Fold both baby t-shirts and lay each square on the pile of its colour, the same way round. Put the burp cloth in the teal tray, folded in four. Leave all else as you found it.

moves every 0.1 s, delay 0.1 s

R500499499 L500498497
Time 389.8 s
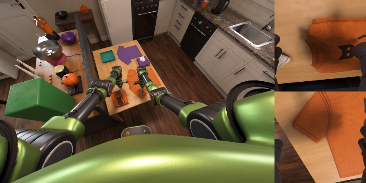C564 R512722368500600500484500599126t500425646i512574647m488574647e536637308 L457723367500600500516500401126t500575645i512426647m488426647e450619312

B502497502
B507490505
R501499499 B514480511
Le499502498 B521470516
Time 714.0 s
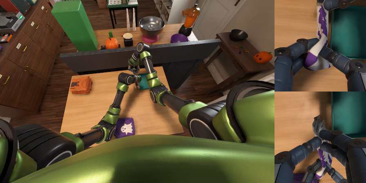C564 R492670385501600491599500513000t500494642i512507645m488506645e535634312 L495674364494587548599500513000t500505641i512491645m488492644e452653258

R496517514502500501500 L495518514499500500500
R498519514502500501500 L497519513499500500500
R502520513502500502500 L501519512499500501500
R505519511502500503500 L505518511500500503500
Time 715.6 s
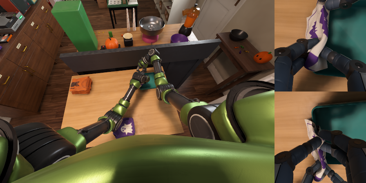C564 R510688396487599496598513513000t500494642i512507645m488506645e546634314 L512692375482588545598513514000t500505641i512491645m488491644e463647272

R521511501500500503500 L520511501500500503500
R521511501 L521511501500500503500
R521512501500501502500 L520512501
R521513502500501502500 L521512501500500502500
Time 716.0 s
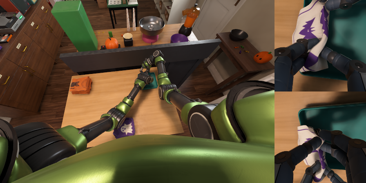C564 R519693397483598496598517514000t500494642i512507645m488506645e551634315 L520697376478587545598517514000t500505641i512491645m488491644e469644276

R520513502500500502500 L520512501
R520513502500500502500 L519512501500501502500
R519514501 L519513501
R519515501500500502500 L518514501500500502500
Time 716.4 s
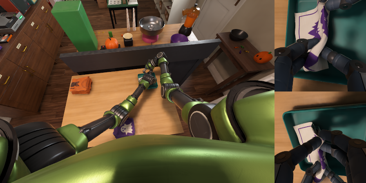C564 R525697398481598496597520513000t500494642i512507645m488506645e553633316 L526701377477586545597519513000t500505641i512491645m488491644e473641279

R517514501 L517514501
R515514501 L514514501500500501500
R511512500500500501500 L511512500500500501500
R508508500 L508508500
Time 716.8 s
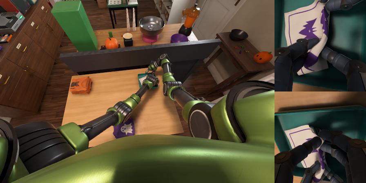C564 R532703398479598495597522513000t500494642i512507645m488506645e557630320 L533707378475586544597521513000t500505640i512491645m488491644e479636284

R504504499 L504504499
hold
hold
hold
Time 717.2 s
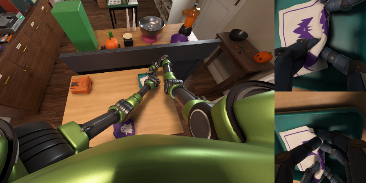C564 R534705399478597495597522513000t500494642i512507645m488506645e558629321 L534708378474586544597522513000t500504640i512491645m488491644e480635285

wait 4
R500498500501500500500 L499499499
R500499501502500499500 L499499501501501500500
R501499502503501499500 L499499503
R502500503503501498500 L499499504502501499500
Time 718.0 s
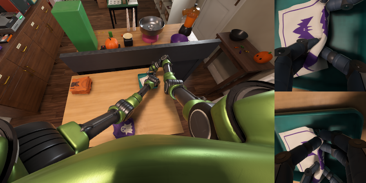C564 R534705399479598497597522513000t500494642i512507645m488506645e558629320 L534709379475586545597522513000t500505640i512491645m488491644e480635285

R502500504503501498500 L499499504502500499500
R502500504 L499499504502500499500
R501500503502500499500
R501499502 L500499502
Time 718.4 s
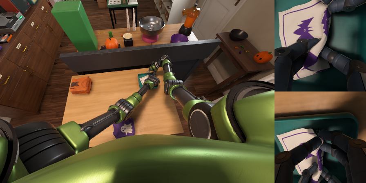C564 R535706401480598500597520513000t500494642i512507645m488506645e558629321 L534709381475585546597521513000t500505640i512491645m488491644e480634286

R501499500502500500500t500504499i500497499m500498499 L500499501501500500500t500488495i500513494m500513495
Rt500497502i500502501m500503501 Lt500501502i500502499m500502500
Rt500492503i500506502m500507502 Lt500510504i500495501m500495502
Rt500491503i500507502m500507502 L499498498t500512504i500494501m500494501
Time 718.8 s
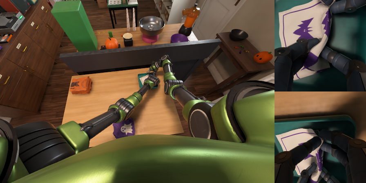C564 R535706402480598501597519513000t500493643i512508645m488507645e558629320 L534709381475585547597521513000t500506642i512491645m488491645e481634286

Ri500505501 Lt500512504i500493502m500493502
Rt500495500i500504500m500505500 Lt500508502i500494501m500494501
R499499499500500499500t500498500m500503500 L499499499500500499500t500503500
R499499499500500498500t500497500i500503500m500503500 L500499499501500498500t500503500i500496500m500496500
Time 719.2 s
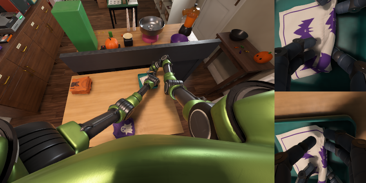C564 R535706402480598501597519513013t500484645i512514647m488514646e558629320 L534709381475585547597521513017t500518646i512484647m488484647e481634286

R500498499500500497500m500502500 L502498499501500497500
R501497499501500496500t500497500i500503500m500503500 L503496499501500495500t500503500i500497500m500496500
R502496498501500494500 L505495500501500493500
R503494498501500493500t500498500i500503500m500503500 L505494500501500492500t500502500i500498500
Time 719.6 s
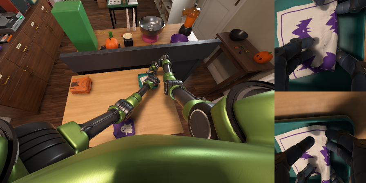C564 R536705402484599501598516513019t500481646i512517647m488517646e557630320 L535708381479585548598517513024t500521646i512480647m488480647e480635285

R503493499501500491500 L507492500501500490500
R503493500501500490500t500498500i500502500m500502500 L507491500501500489500t500501500m500499500
R503493499501500490500t500499500 L508489500502500489500i500499500
R504492499501500490500 L508489500502500489500
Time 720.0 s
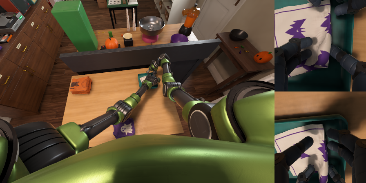C564 R537704402494600503599505513023t500479646i512519647m488520646e555632318 L538706382489587549599505514027t500523646i512479647m488478647e478637284

R505491499502500490500 L509489499502500488500
R504490500502500490500 L509487500501500489500
R504487499501500493500 L508484498501500492500
R504482499 L506478494
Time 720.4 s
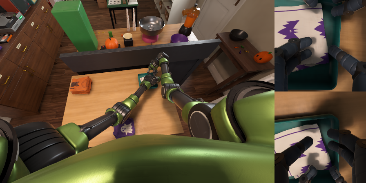C564 R539700402507600505599492514024t500479646i512520647m488520646e553633316 L542701382501586551599490514027t500523646i512478647m488478647e475639282

R505478499 L501472487
R505477498501500500500t500499500 L496467481499501499500
R504480496501499502500 L485470475498501498500
R502485495502499503500i500501500m500501500 L475475473497501497500
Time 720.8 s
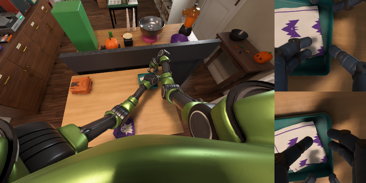C564 R541694402508600505599492513024t500479646i512520647m488520646e554634315 L542692378503586550599489513027t500523646i512478647m488478647e473641278

R501489494502499503500 L466482472496500497500
R501492494502499503500t500499500 L462485474496500498500
R501494493501499503500i500501500 L460489476495500499500
R501494493501499503500i500501500m500501500 L459491478495500499500
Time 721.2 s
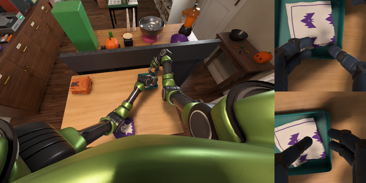C564 R542690400503600507599496515026t500478646i512521647m488521646e555636312 L530685368506589546598486513027t500523646i512478647m488478647e463649267

R500495493501500502500 L458492479495500499500
R500495492501500502500i500501500m500501500 L458493480495500499500
R499495492 L457493481495500500500
R499495492501500502500t500499500i500501500m500501500 L456494482495500500500
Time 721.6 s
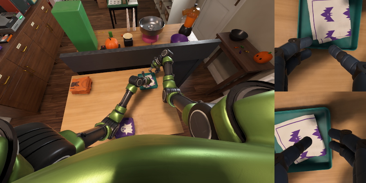C564 R542689398500600509599498515027t500477646i512522647m488522647e556638310 L515683361508591541598485514027t500523646i512478647m488478647e455652260

R499496492 L455495484495500500500
R499497491501501501500 L455496485496499501500
R499498491501501501500 L457497487496499501500
R499498492 L460498489496499501500
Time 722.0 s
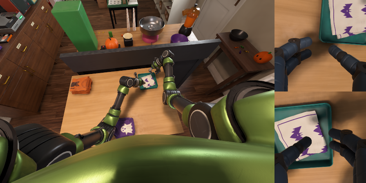C564 R542688396499600510599500514029t500476646i512522647m488522647e556640307 L502682356508593536598486515027t500523646i512478647m488478647e451654255

R499499493501501500500 L468498493496499501500
R499499495 L476500495
R499499497 L486499497
R499499498
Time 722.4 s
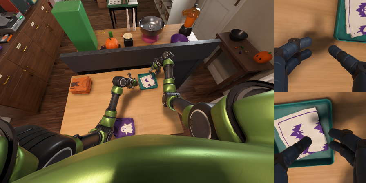C564 R542688394499599511599500513029t500476646i512522647m488522647e556641305 L491682353507594533598488516027t500523646i512478647m488478647e449654252

hold
hold
R502495495501501501500t500498500i500502500m500502500 L494497497t500502500i500498500m500498500
R505491491502501501500t500496500i500504500m500504500 L487494494500499500500t500504500i500497500m500497500
R508487486504502502500t500495500i500505500m500505500 L479490491501498500500t500505500i500495500m500495500
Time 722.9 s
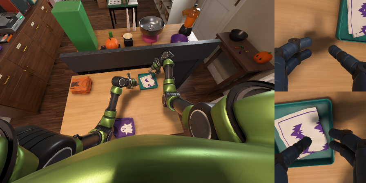C564 R542687393499599511599500513031t500476646i512523647m488523647e556642303 L489681353506594532598488516029t500524646i512477647m488477647e448654251

R510483483505502502500t500497500i500503500m500503500 L474487488t500503500i500497500m500497500
R511482481506502503500t500494500i500506500m500506500 L471486487502498500500t500506500i500494500m500494500
R511481481506502503500t500497500i500504500m500503500 L470486487502498500500t500503500i500497500m500497500
R511483480506503503500t500493500i500507500m500507500 L470486487502498500500t500507500i500493500m500493500
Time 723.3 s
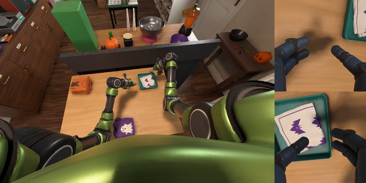C564 R545682389496599516599502511039t500471646i512528647m488528647e557645297 L482677350506594534598487518038t500528646i512473647m488473647e446655247

R511483480505503502500t500497500i500503500m500503500 L470486487502498500500t500503500i500497500m500497500
R511483480505503502500t500493500i500507500m500507500 L471487487501498500500t500508500i500492500m500492500
R510483480505502502500t500497500i500503500m500503500 L471488487502498500500t500503500i500497500m500497500
R510485479505502503500t500492500i500508500m500508500 L471488487502498500500t500508500i500491500m500491500
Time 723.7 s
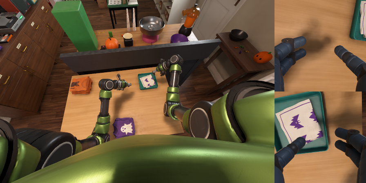C564 R550676382494597524600505508053t500464646i512535647m488534647e559650288 L470672345505593536597487520052t500536646i512466647m488466647e445655241

R509485479504502503500t500497500i500503500m500504500 L471488487502498499500t500503500i500497500m500497500
R508486479504502502500t500492500i500508500m500509500 L471489487501498500500t500508500i500491500m500491500
R508486478504502502500t500497500i500504500m500504500 L472489487501498500500t500503500i500497500m500497500
R507487478504502502500t500492500i500509500m500508500 L472490487502498500500t500509500i500491500m500491500
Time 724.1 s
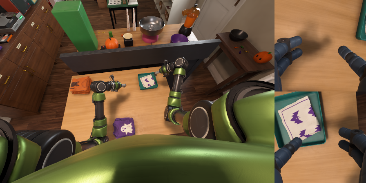C564 R553671375491595530600508505066t500458646i512541647m488541647e559652280 L460668341505592538596485522065t500542646i512459647m488459647e445655237

R508487478504502502500t500496500i500504500m500504500 L472490486t500504500i500496500m500496500
R507488477503502502500t500492500i500508500m500508500 L472490486502498500500t500509499i500491499m500491499
R507488477503502502500t500496500i500504500m500504500 L472490487t500504499i500496499m500495499
R507489477503502503500t500492500i500508500m500508500 L473491487502498500500t500508500i500491500m500491500
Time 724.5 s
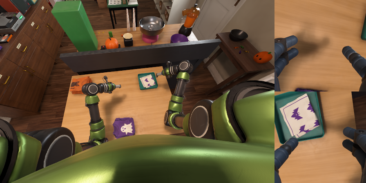C564 R556666368490593534599510503080t500451646i512548647m488548647e559654273 L451665336505591541596484524080t500549646i512452647m488452647e446655233

R507489478504502502500t500495500i500505500m500505500 L473491487t500503500i500496500m500496500
R507489477504502502500t500492500i500508500m500508500 L473491486502498500500t500508500i500492500m500492500
R507489477503502502500t500495499i500505499 L473490486502498500500t500504500i500496500m500496500
R506489476503502502500t500493499i500508499m500508499 L473491486t500508500i500492500m500492500
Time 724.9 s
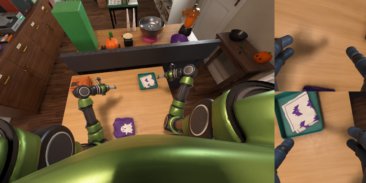C564 R558662360488591539599513501095t500443646i512555647m488556647e558655266 L441662332504590543595484525094t500556646i512445647m488445647e447655232

R506490476502502502500 L473492487502499500500t500504500i500496500m500496500
R505491476502502502500t500493500i500507500m500507500 L474492487502499500500t500508500i500492500m500492500
R506491477502501502500t500497500i500503500m500503500 L474493487502498500500t500504500i500496500m500496500
R505491476503501502500t500493500i500507500m500506500 L474493486t500508500i500492500m500492500
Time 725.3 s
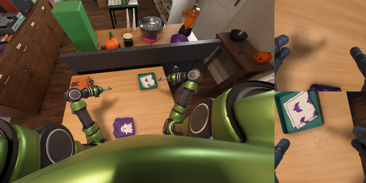C564 R560659353487590541599515500108t500437645i512562647m488562646e556655262 L433659328504589545595482526106t500562646i512439647m488439647e448655232

R505491476503501502500t500496500i500503500m500503500 L475493486501498500500t500504500i500496500m500496500
R504493477t500493500i500507500m500507500 L476493487502499500500t500507500i500493500m500494500
R504494479501502501500t500497500i500503500m500503500 L478494488502499500500
R503495482501501501500t500495500i500505500m500505500 L482495490t500504500i500496500m500496500
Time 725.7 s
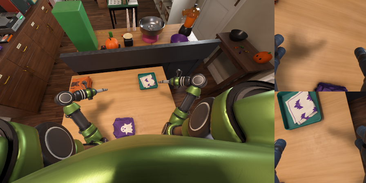C564 R562657346485588544598517499121t500430645i512568646m488568646e554655256 L424657324503588547594482528121t500570646i512431647m488431647e449655233

R502496486 L487497493t500502500
L493498495
R501499496
hold
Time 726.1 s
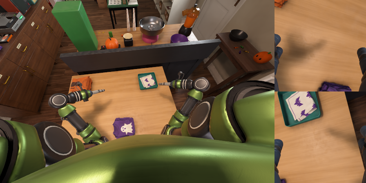C564 R563655341485588545598518498126t500425645i512573646m488573646e552655252 L419656321503588548594481528126t500574645i512427647m488427647e449655235

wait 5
R501500499
hold
hold
hold
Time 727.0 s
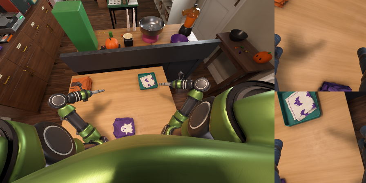C564 R563655341485588545598518498126t500425645i512573646m488573646e552655252 L419656321503588548594482528126t500574645i512427647m488427647e449655235

hold
hold
hold
hold
